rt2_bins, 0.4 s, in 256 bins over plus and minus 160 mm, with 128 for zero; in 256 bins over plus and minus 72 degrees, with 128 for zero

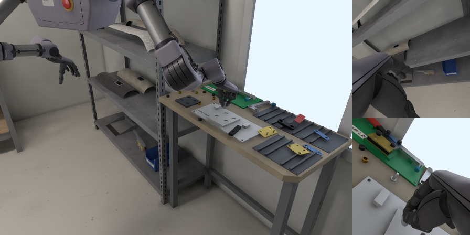R 338 -492 57, -1 1 -100, 88 -47 -1, 0, tips 15 39 124, 20 46 123, 5 55 126, -12 43 56, -28 40 51. L 179 300 116, 0 0 -100, -100 0 0, 96, tips 15 12 123, 26 -105 124, 5 -106 125, -16 -106 122, -40 -102 103. Base. Camera -802 -764 628, 79 36 -49, 41 -91 0

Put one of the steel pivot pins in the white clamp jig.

0 122 122 121 128 128 126 255 128 128 128 129 129 129 128 128 128 128 128 128 128 128 128 128 128 128 128 128 128 0 128 128 128 128 128 128 128 128 128 128 128 128 128 128 128 128 128 128
